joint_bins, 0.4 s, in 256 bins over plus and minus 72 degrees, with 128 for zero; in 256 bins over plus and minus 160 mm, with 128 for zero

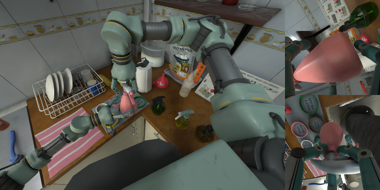R joints 102 29 -87 113 -116 115 72, 430 -93 324, 0 0 -100, -90 44 0, 27, tips 0 -20 146, 13 12 145, -24 13 147. L joints 40 32 -68 104 -51 25 87, 430 -86 206, 10 -100 0, 0 0 -100, 99, tips 0 57 147, 49 -28 146, -50 -29 147. Torso joints 501. Base. Head -22 49. Camera 99 -30 673, 61 -25 -75, -38 -92 0

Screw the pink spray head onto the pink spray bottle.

128 128 128 128 128 128 128 23 128 128 127 128 127 128 129 129 127 128 128 128 128 128 128 128 177 128 128 128 128 128 128 128 128 128 128 128 128 128 128 128
